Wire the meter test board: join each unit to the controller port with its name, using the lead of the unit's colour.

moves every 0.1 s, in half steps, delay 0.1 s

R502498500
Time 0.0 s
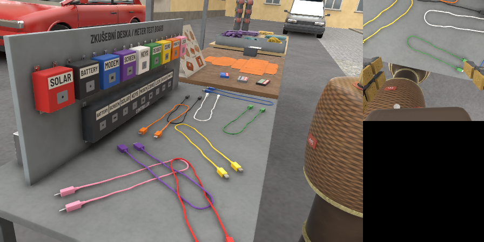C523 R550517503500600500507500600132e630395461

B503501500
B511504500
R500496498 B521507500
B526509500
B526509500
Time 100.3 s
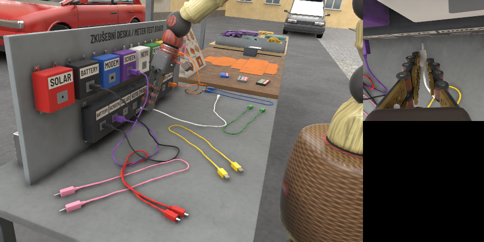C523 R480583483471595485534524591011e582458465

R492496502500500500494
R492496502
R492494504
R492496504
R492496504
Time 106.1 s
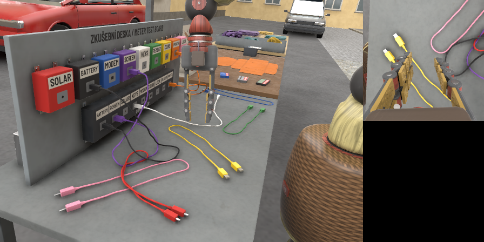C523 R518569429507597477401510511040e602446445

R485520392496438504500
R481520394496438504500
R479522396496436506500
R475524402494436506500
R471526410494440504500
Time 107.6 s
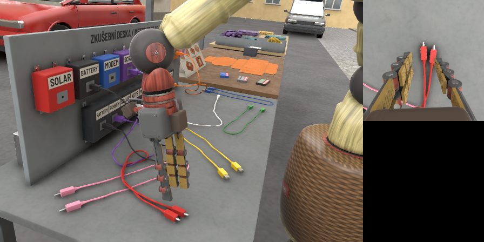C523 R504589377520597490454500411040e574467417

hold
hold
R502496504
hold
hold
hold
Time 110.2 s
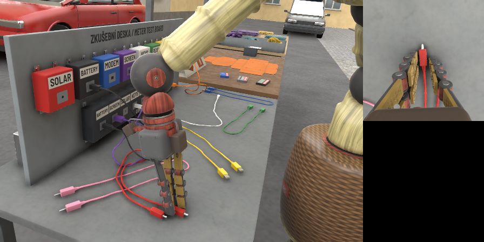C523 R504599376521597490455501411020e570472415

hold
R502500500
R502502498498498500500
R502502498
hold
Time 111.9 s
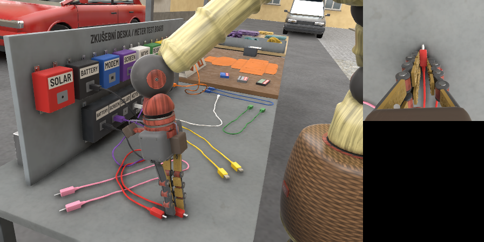C523 R504600376520597490455500411012e570472415

R502454506498506500500
R500432522498522502500
R504426542496540502500
R505426556496552504500
R509432564496560504500
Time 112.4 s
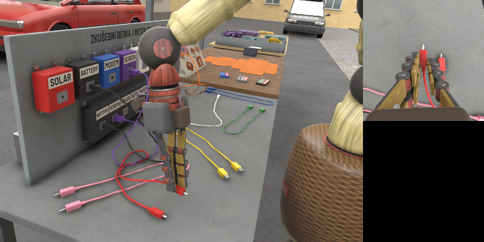C523 R504586382516597484438497422012e576464421

R509440562496562504500
R509446558496562504500
R507454554498564506500
R505458552500564506500
R503462550500564506500
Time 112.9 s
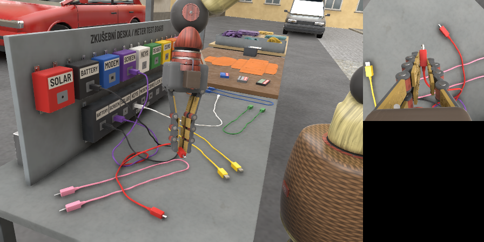C523 R506572397498597475405491470012e593451433

R499464548500562506500
R497468546502562506500
R493470546502564506500
R492474544504564506500
R490478544504564506500
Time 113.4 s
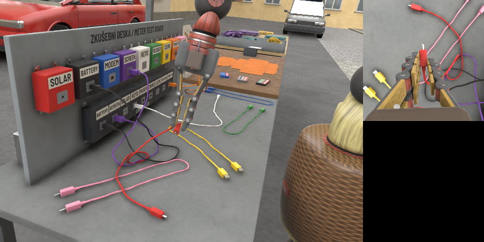C523 R505564410480596482405485528012e607444438

R488480542504564506500
R486482542506564506500
R484482542506564506500
R482484542506564506500
R480486542508564504500
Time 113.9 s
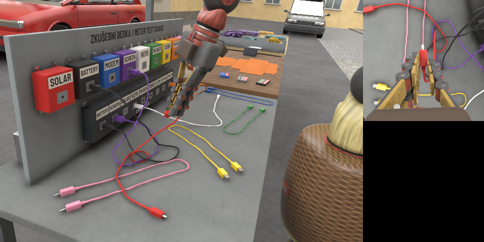C523 R501560421470595501437479575012e612442438

R480490542508564504500
R478492540508566504500
R478492540508566502500
R476494540508564500500
R470494542508564500500
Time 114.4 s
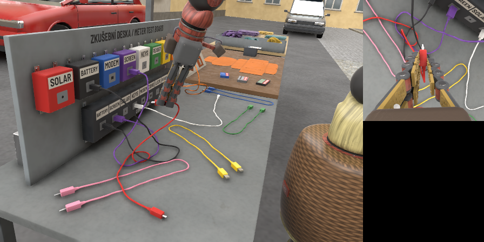C523 R495558431475594524490473596012e604445436

R459496546508562500500
R445498549506554500500
R427502551504534500500
R417506555502514502500
R427524565
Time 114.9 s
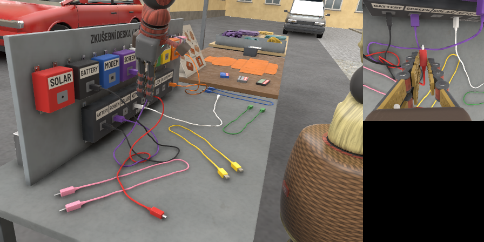C523 R479559444491593537532468589012e584454434

R449542573
R481564570
R505576560
R518572544
R520560532
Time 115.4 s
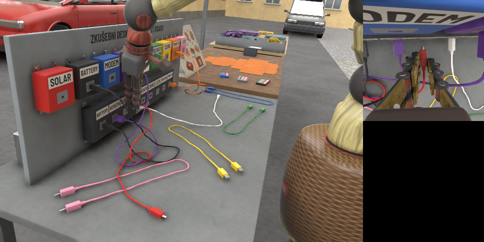C523 R471574461490592537533468589012e573462440

R516542522
R512524518
R508508510
hold
hold
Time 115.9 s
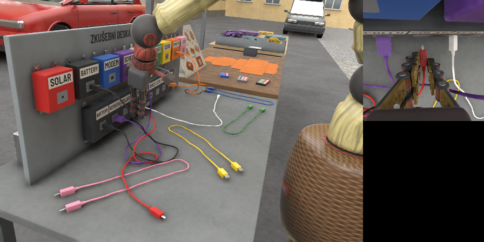C523 R474583465490592537533468589012e571465442

R500496502500500500490
R496498504
R492498504
R492498504
R492498504
R492496506
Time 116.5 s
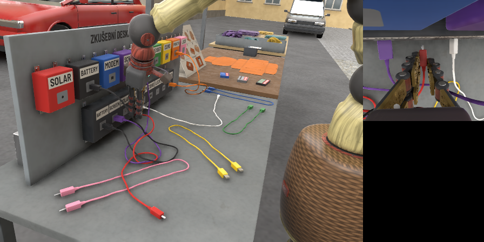C523 R472583466490592537533468589012e570466442

R492496506
R492496506500500500500
R492498504
R490496504
R490496506
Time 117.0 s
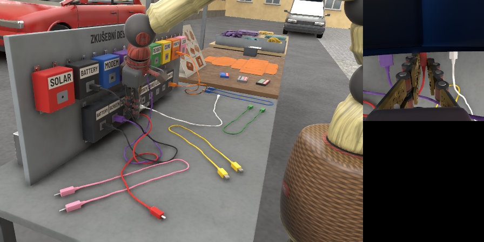C523 R470583467490592537533468589012e568467443

R488496506
R486496508
R484498508
R486496506
R484498506
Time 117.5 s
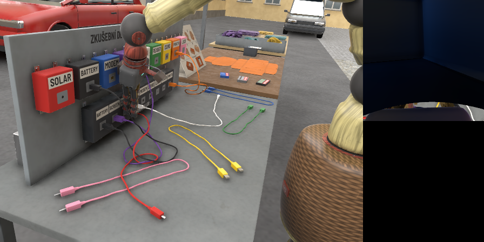C523 R468583467491592537533467589012e566469443

R486498506
R490498504
R494498504
R500498502
R502496500
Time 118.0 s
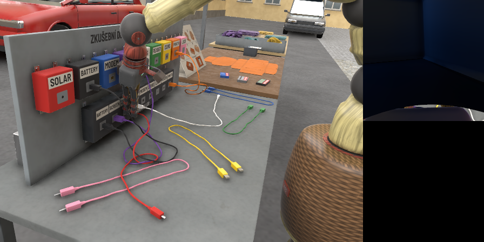C523 R468583467491592537533467589012e566469443

hold
R502496500
hold
hold
R502496502500500500528
hold
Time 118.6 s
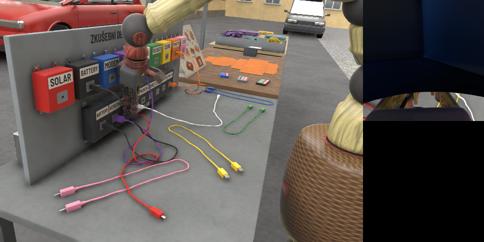C523 R468583467490592537533468589012e567468443

hold
hold
hold
hold
hold
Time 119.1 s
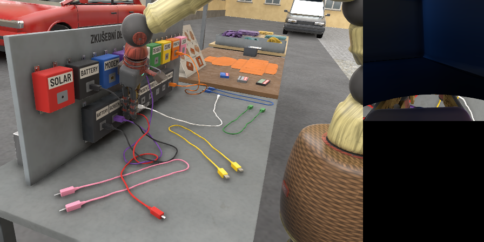C523 R468583467490592537533467589025e567468443

hold
hold
hold
R502488496
R500470488
R496448476
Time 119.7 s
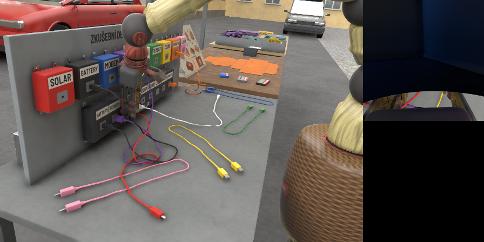C523 R468582467490592537533467589040e567468443

R492430466
R500420456498494502500
R519416442498482502500
R549430433496468500500
R577454427494456500500
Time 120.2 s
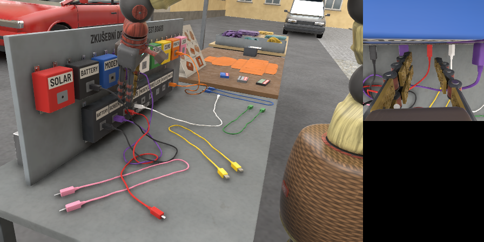C523 R468565456487592536528468591040e574460439

R593476429492446500500
R595486429492440500500
R583488433492440498500
R569490437492438496500
R553492443490438494500
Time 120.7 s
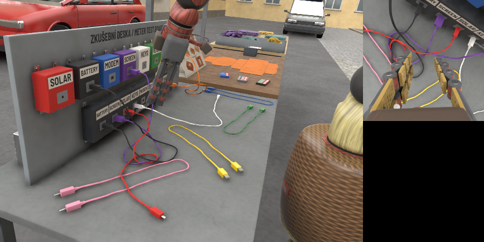C523 R490558436472594521481473594040e602445438

R539494446490438494500
R523496448492438494500
R509500450492438494500
R499504452492438492500
R491506452494436492500
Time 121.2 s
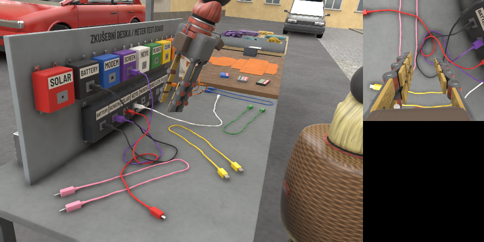C523 R499557421470596498432480570040e610442439

R485512450494436494500
R483518448494438494500
R483522448496438492500
R483526444498438492500
R487532442498438492500
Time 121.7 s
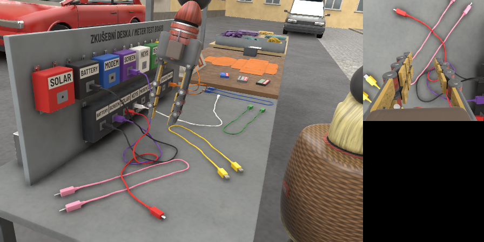C523 R495561407484597481403488521040e598446437

R489536440498438494500
R493540438498438494500
R497546434500438494500
R503550436500442494500
R507550440502446494500
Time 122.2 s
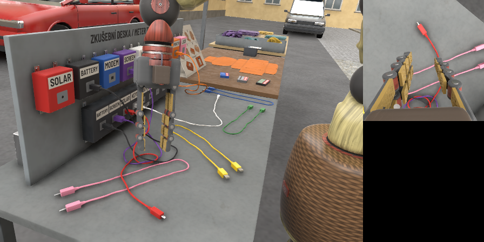C523 R491572390504597478407495464040e580457429

R509548448502452496500
R508546458500462498500
R508538472500474498500
R506528488500484500500
R504516496
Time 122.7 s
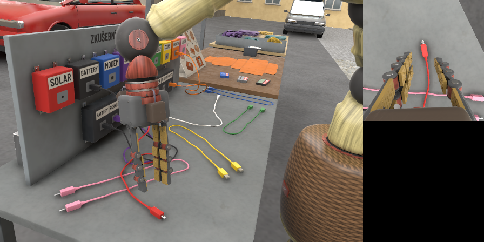C523 R493586377516597484428500431040e569468419

R504506500500498500500
R502498502
hold
hold
R502510498498496502480
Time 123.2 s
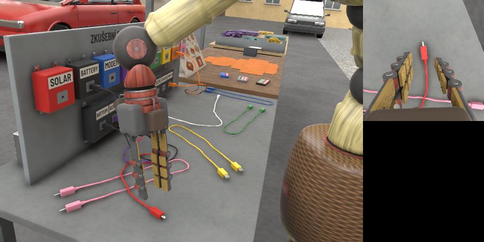C523 R493589376517597485431501428040e568470418

R504522494498492502500
R504530492500490500500
R504528494500492500500
R504530498
R504528500500498500500
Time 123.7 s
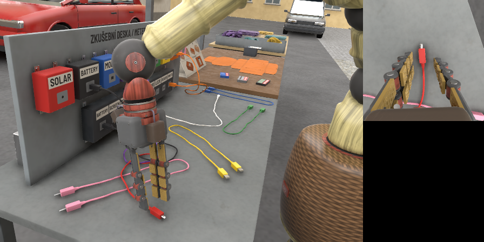C523 R493595374517597485435500424034e566473416

R502520502
R500510502
hold
hold
R502500502500500500490
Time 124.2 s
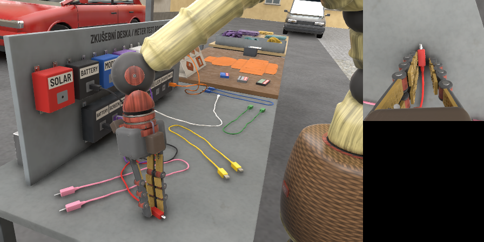C523 R493600374518597486436500423020e564476415

hold
hold
hold
hold
hold
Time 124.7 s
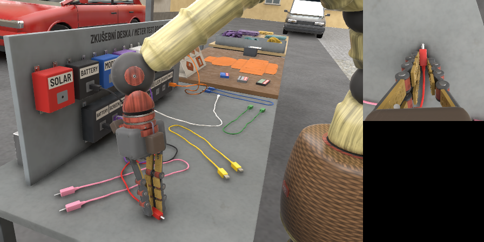C523 R493600374518597486436501423013e564476415

hold
R504498500498500502497
R504498500498500500497
R504498500500500500497
R502498502500500500497
R502498502500500500497
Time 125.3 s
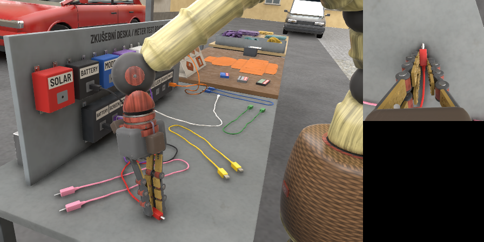C523 R493600374517597486436500423012e565476415

hold
R502488502
R502468502500502500500
R496442506500514502500
R486424514500532502500
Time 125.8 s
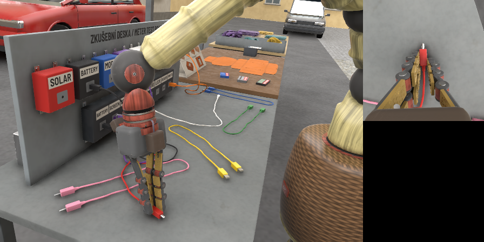C523 R493598374518597486435501424012e565475416

R474422522498548500500
R462430530500558500500
R458442532500564500500
R458450530500566500500
R460456528500566500500
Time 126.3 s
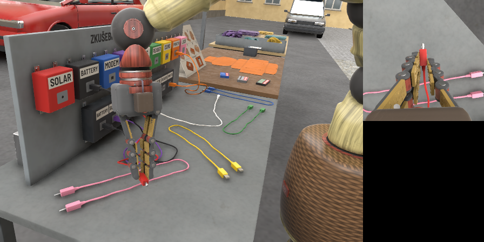C523 R485580380509597480409500459012e570466422

R462458528500566500500
R466460526500566500500
R468462524500566500500
R470464522502566500500
R472466522502568500500
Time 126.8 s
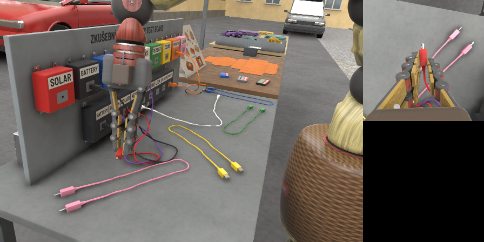C523 R475570387496597477402500519012e572462426

R474466520500568502500
R476466520500566502500
R478466518500566500500
R478466516500566500500
R480468516502566500500
